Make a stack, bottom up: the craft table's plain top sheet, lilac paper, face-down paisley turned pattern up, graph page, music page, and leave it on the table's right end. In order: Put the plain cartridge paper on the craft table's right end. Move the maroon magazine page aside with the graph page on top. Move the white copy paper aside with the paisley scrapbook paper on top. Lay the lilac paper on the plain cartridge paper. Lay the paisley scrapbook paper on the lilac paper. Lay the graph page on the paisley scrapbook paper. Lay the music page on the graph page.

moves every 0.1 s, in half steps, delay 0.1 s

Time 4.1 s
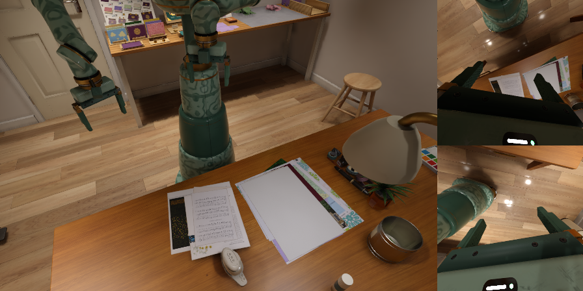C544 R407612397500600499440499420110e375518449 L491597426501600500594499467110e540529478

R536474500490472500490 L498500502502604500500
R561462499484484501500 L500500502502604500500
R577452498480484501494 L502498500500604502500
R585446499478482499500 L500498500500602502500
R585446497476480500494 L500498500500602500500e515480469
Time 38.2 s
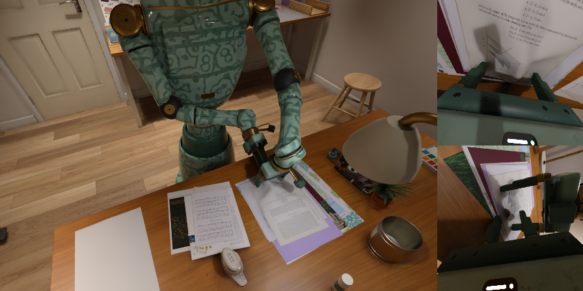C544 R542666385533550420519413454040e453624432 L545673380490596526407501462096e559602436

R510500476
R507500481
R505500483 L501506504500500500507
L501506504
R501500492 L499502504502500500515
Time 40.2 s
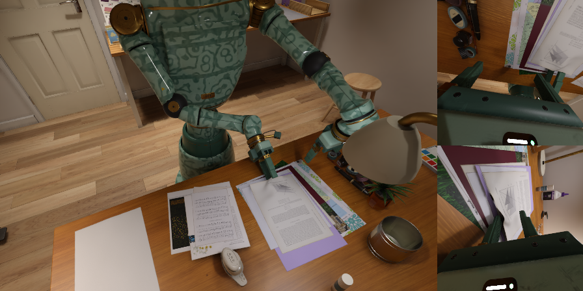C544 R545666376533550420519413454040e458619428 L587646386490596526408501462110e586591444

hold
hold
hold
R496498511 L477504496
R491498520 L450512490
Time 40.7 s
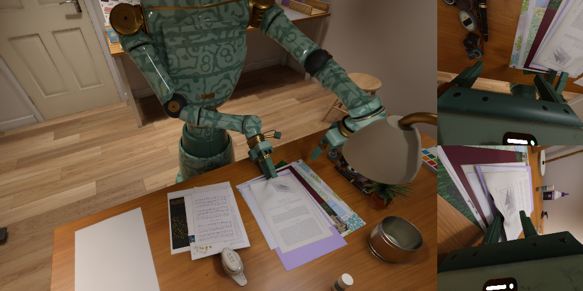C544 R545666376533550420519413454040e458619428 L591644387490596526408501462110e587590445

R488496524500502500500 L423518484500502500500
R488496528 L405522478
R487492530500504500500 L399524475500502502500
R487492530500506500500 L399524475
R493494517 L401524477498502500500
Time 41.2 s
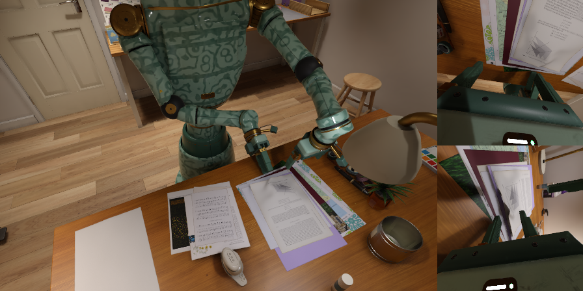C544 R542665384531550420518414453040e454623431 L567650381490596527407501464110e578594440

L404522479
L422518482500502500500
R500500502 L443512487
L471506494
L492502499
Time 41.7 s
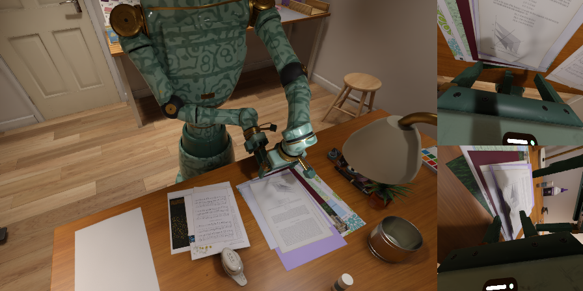C544 R541665385530550419518414453040e454624433 L546655376491596527406501465110e564596433

hold
hold
R496498501500502500500 L504516485491502497500
R492498503500504500500 L507534468483502495500
R494500503 L508548460481502493500
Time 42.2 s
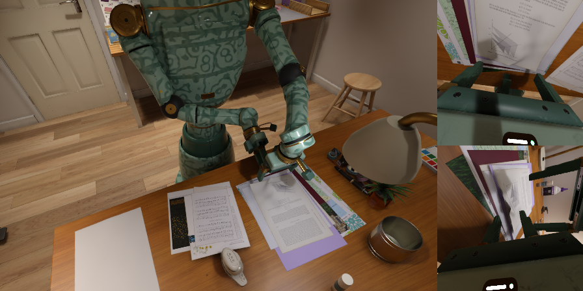C544 R541665386529550419517414453040e454624433 L547658374492597522406501466110e562596433

L508556462481502493500
L506554475487502494500
L502546489
L500532498
L500520500
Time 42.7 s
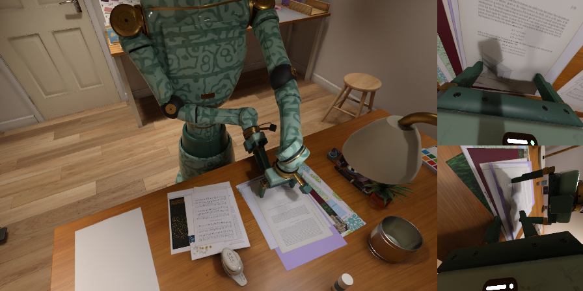C544 R540665386529550419517414452040e453624434 L548672368497599513406501467110e554596430

L500510500
hold
hold
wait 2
L500504502500500500497
hold
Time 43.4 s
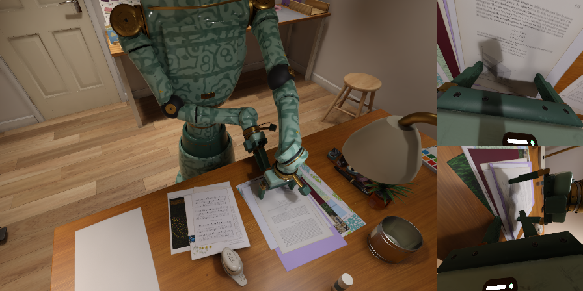C544 R540665386529550419517414453040e453624434 L548673367497599512406501467110e552595429

hold
hold
L500504502500500500495
hold
hold
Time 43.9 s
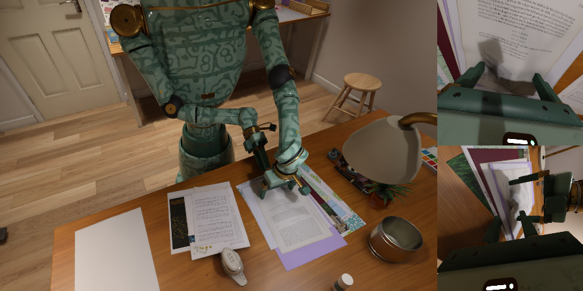C544 R540665386529550419517414453040e453624434 L548673367497599511405501467103e552596430

hold
L500504502502500502497
L500504502502500502497
hold
hold
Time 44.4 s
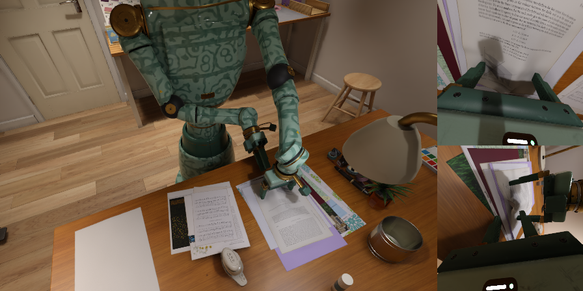C544 R540665386529550419517414453040e453624434 L548673367497599512405501467101e551595429

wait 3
L498506502500498500495
hold
hold
L501506504
L501506504500500500496
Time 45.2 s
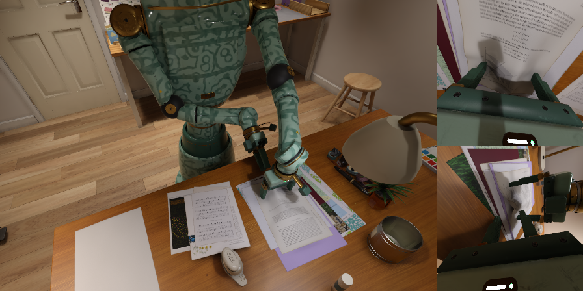C544 R540665386529550419517414453040e453624434 L548673367497599512406501467097e551595429

hold
hold
hold
hold
R503500483
R507502465
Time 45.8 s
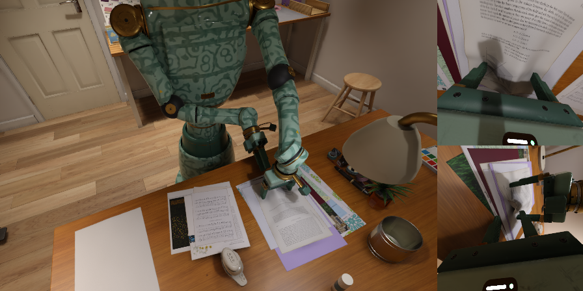C544 R540665385529550419517414453040e453624434 L548673367497599511406501467094e552595429

R510502460
R512500462
R511500466
R508500472
R505502481
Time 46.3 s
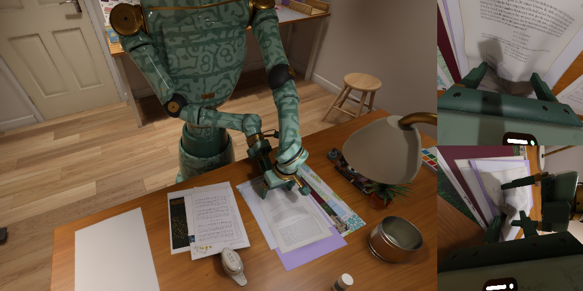C544 R543665375529550419517414453040e458620429 L548673367497599511406501467094e552595429

R502504488
R501502492
R501502492
hold
hold
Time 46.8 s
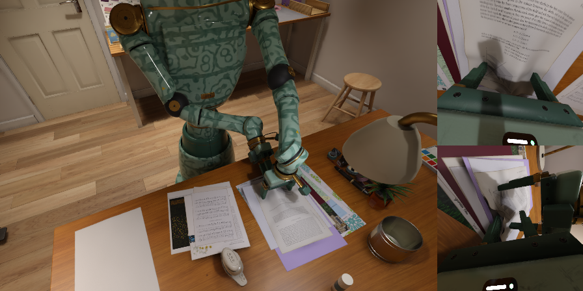C544 R544666372529550419517414452040e459619428 L548673367497599511406501467093e552595429

hold
R499500494
R498500490
R498500488
R498502488 L501504504502500500509
R498502490498500500500 L501496504
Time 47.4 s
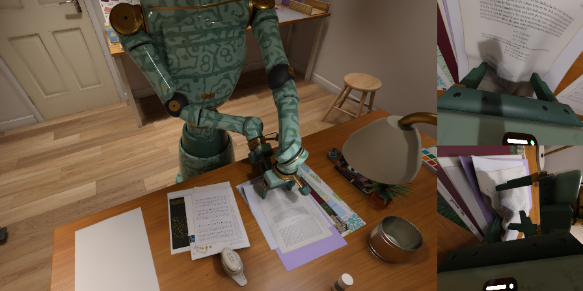C544 R544666371529551419516414452040e459618427 L548673367497599511406501467094e552595429

L501486504502500502507
L504468501
R500496500500500500487 L514450502500500500500
R500498502 L540444512
R500502502500500500486 L567446526
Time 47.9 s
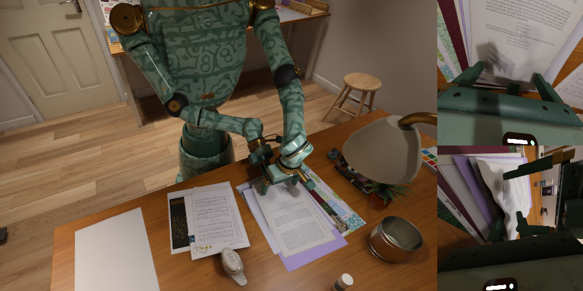C544 R544666370529550419517413453027e459618427 L551665367497599511406501467109e557596431

L583450536
R500502502500500500493 L587454541
R498502502500500500493 L587458541
R498502502 L589460541
L589460541
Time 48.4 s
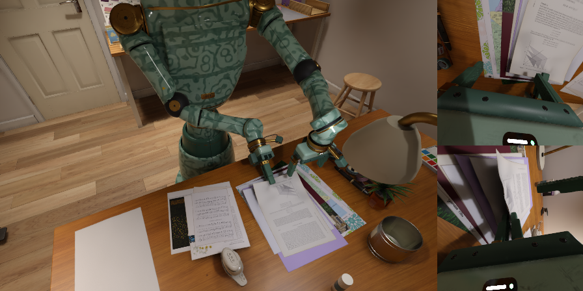C544 R544666370529550419517414453003e460618427 L574652377497599511406501467109e578597442

R500500502500500500495 L585460537
L567466530
R500498500 L546476523
R499482496e496496488 L524488512
R501460494502500502500e491494483
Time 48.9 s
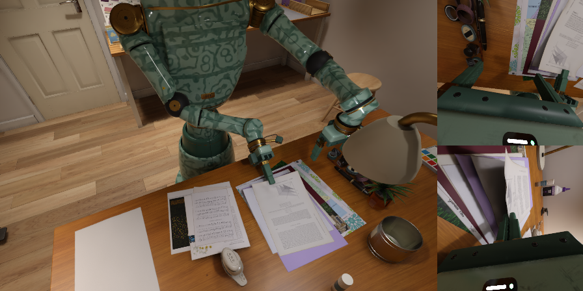C544 R544666370529550419517414453002e460618427 L592644385497599512406501467109e591593451

R503438491506500501500e491494483
R502420489507502503500e495492483
R502412488507502503500
R503410483507500503500
R501410482
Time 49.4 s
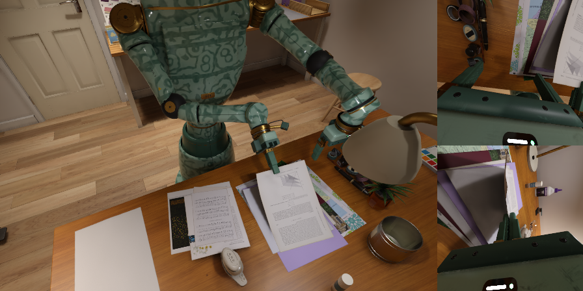C544 R545646367528555422518417448002e458616422 L592644385497599512406501467109e591593451

R499410482
R497410478
R496410474e511476478
R494412475498502498500e510472476
R494418477
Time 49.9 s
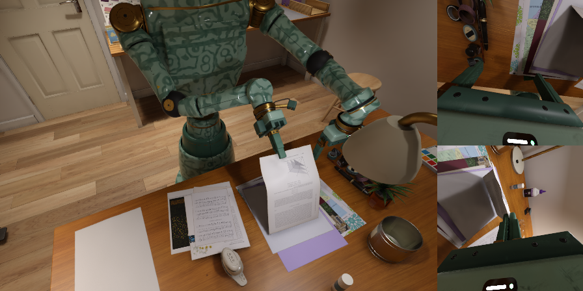C544 R544621361528556422519417447002e460611417 L592644385497599512406501467109e591593451

R495434483496500501500
R496454486
R497476492
hold
R500498502500500498500
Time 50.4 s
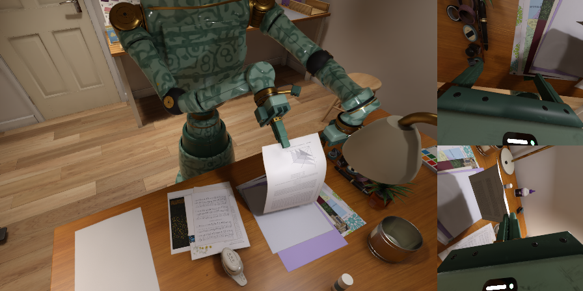C544 R543608357528555421519416449002e463606414 L592644385497599512406501467109e591593451

hold
hold
hold
hold
hold
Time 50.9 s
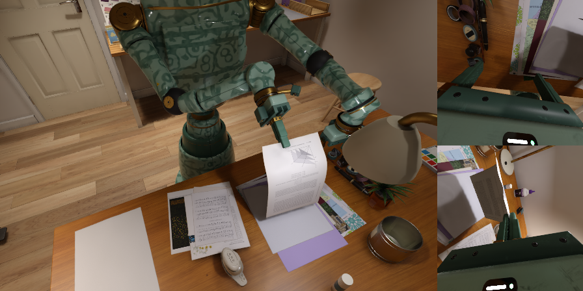C544 R543608357528554421518416449002e462606414 L592644385497599512406501467109e591593451

hold
hold
hold
hold
hold
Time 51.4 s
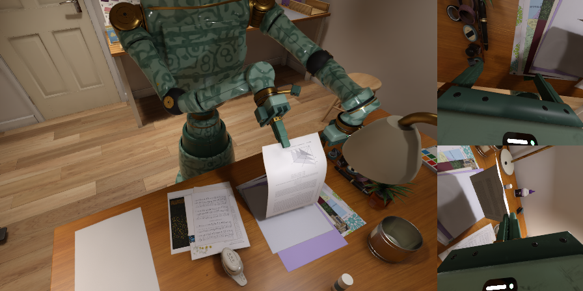C544 R543608357528554421518416449002e462606414 L592644385497599512406501467109e591593451

R496500499
R478500491
R457502485500498500500
R433502474
R414504467500498500500
R407506464500496500500
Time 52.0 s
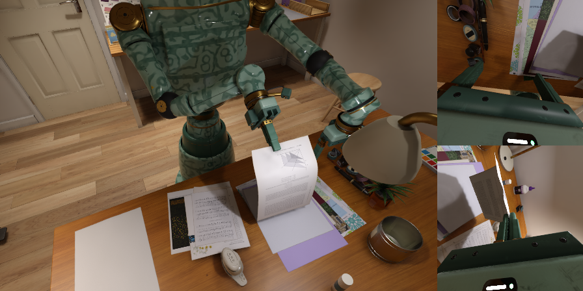C544 R534609353529554421518416449002e455610412 L592644385497599512406501467109e591593451

R407506462e414516479
R407504462500498500500
R407506462500496500500
R407506464
R407504464500498500500
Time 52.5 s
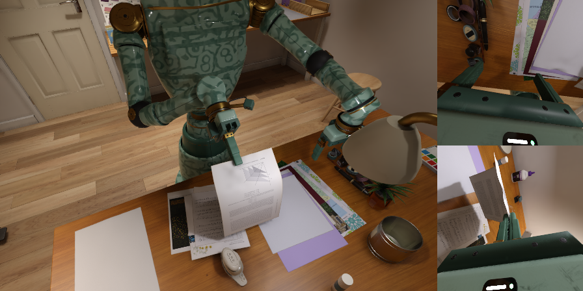C544 R508610343532554422520416450002e430614407 L592644385497599512406501467109e591593451

R407504464500496500500
R407506462
R405506462500498500500
R406506466500496500500
R408512482
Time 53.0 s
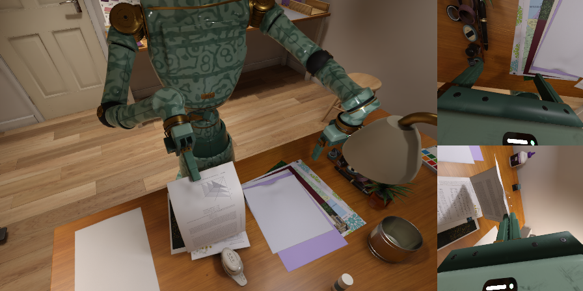C544 R482611332534553422521415451002e406612407 L592644385497599512406501467109e591593451

R413522500500498500500
R429532527
R447538551 L498500500
R459542563500500498500 L483504497
R464544568 L462508490
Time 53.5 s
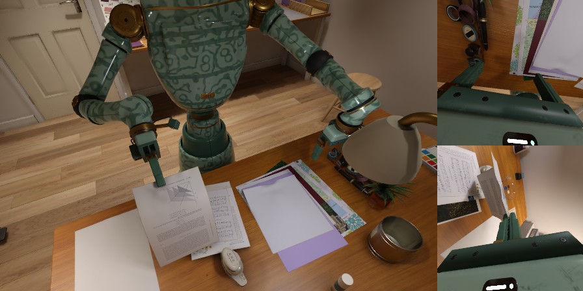C544 R461618336536553423522415452002e383609417 L592644385497599512406501467109e591593451

R467544570 L439514483502500502500
R468546570 L422518480504500501500
R468548566498500500500 L415520477504498501500
R470552564 L415520477
R471556561 L413522477502500502500
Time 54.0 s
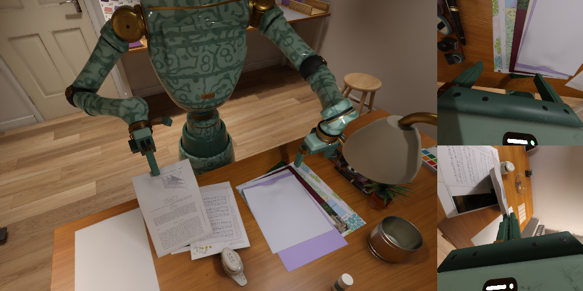C544 R451631355537552423522415453002e370609434 L575648380496599515406501466109e583595444

R475560559500502498500 L413522477503500504500
R478566552 L415520477502500502500
R479570546498500500500 L420518478502500502500
R482572539 L437516484502498502500
R485572533 L458510488
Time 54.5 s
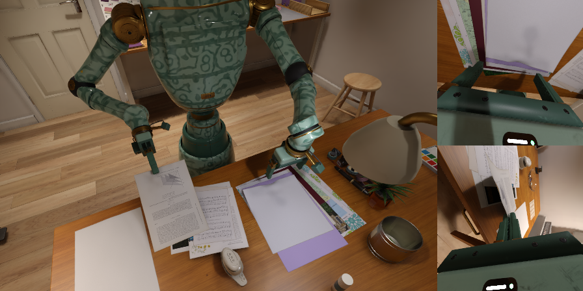C544 R445649370537551422521414454002e365610451 L551654374494598518406500466109e567597435

R492564524 L479504495
R494552515500500498500 L494500499
R498544511
R497538509
R499522504
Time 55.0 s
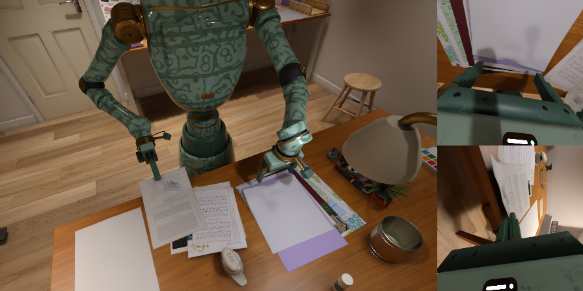C544 R442665376537550422521413454002e368615461 L545656372494598518406500465109e563596433

hold
hold
R500498500498500500500
hold
hold
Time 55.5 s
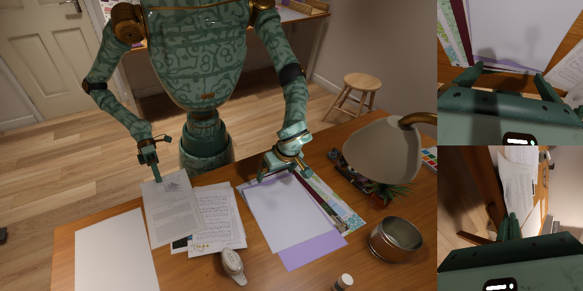C544 R442668376537550422521413455002e370616463 L545656372493598518406500465109e563596433

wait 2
R502494498500500500524
R500488498
R494490513
R487494532
R486494543
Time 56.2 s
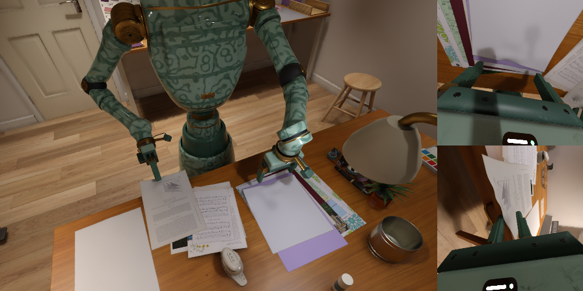C544 R441667377537550422521413455026e369615463 L545656372493598518406500465109e563596433

R499492543500500500505
R537486518500502500500
R576478492500504500503
R596472479500504500500
R600472478500502500504
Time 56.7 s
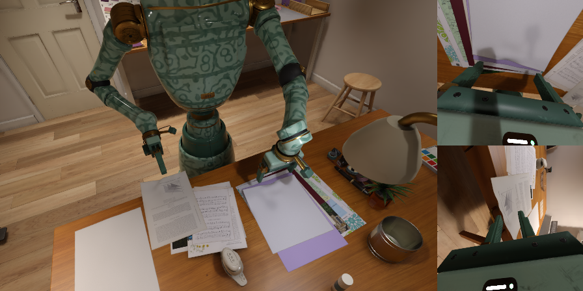C544 R448664383536550421520413454034e372618468 L545656372494598518406500465109e563596433

R598472480500502500500
R591476484500504500500
R557486491e538518460
Re484490436
Re465478431
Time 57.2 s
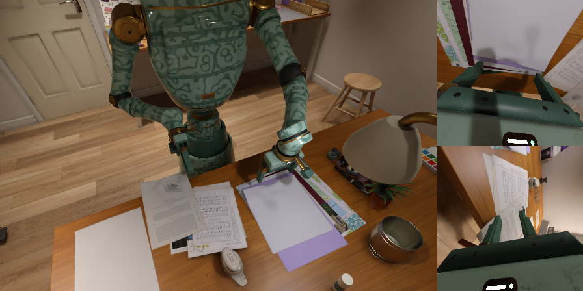C544 R472658378533550420519413454038e392630459 L546656372493598518406500465109e563596433

Re467474430
Re475472429
Re479470430
R504500499500500500503e492476438
R542496499e534506460
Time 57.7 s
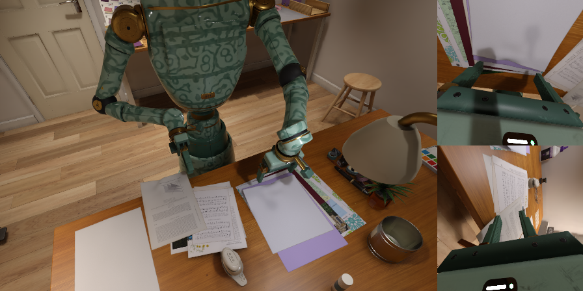C544 R472657378533550420518413454038e384623440 L546656372494598518406500465109e563596433

R583490501500502502500e580534483
R602490506e601542496
R605494512500502500500e604536504
R602500518e604528508
R601504523500502500500e601520512
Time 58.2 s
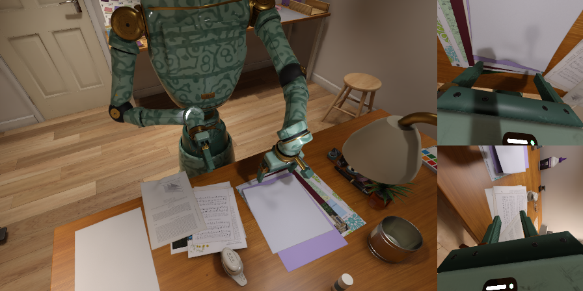C544 R493656379531550419518413453041e405630435 L546656372493598518406500465109e563597433

R601504525e601512514
R599506527500502500500e600504515
R599506525
R597506523500502498500
R589512514
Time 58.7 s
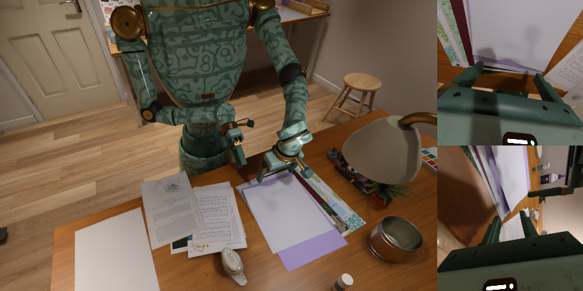C544 R521658385529550419517413453041e433632439 L545656372494598518406500465109e563597433

R577518502500500500500e579472488
R550524486e554470471
R524526474e530478473
R509518482e514490484
hold
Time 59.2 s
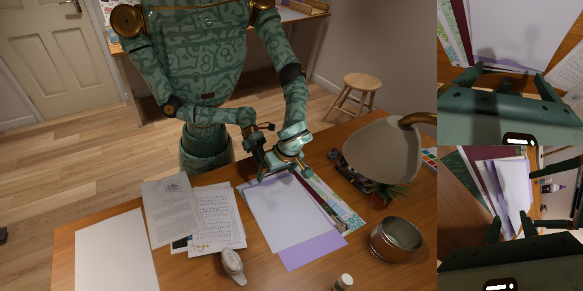C544 R539663385529550418517413453041e452626436 L546656372493598518406500465109e563596433

hold
R498500500
R496500499500500500497 L498502498
R489500498 L486516486495502497500
R483500497 L473530472489502496495
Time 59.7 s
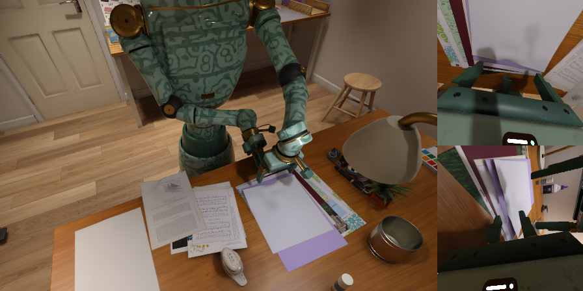C544 R539665383529550418517413453038e452625435 L545657372494598517406500465109e562596433

R479498493 L464546465485502494500
R479498493500500500496 L464558465485504492500
R479498493 L478556477489502496500
R479498493 L492546489
R479500495 L498534498
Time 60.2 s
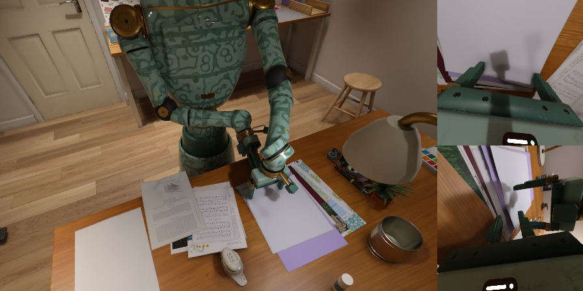C544 R533664381529550418517413453034e447627434 L538670364498600508406501467104e550596429

R481500495 L500520500498500498500
R488498498 L500508500
L500504500
R500500500
hold
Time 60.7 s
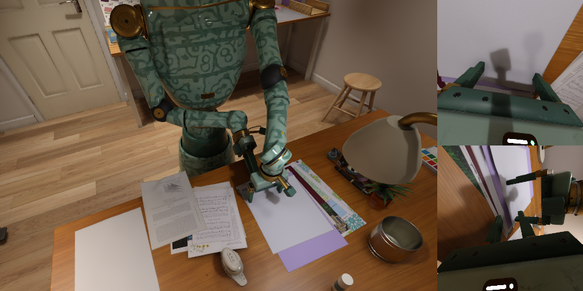C544 R530664380529550418517413453034e443628434 L538674364499600507406501467104e545595428

L500504502500500500496
hold
hold
hold
L498504502500500500495
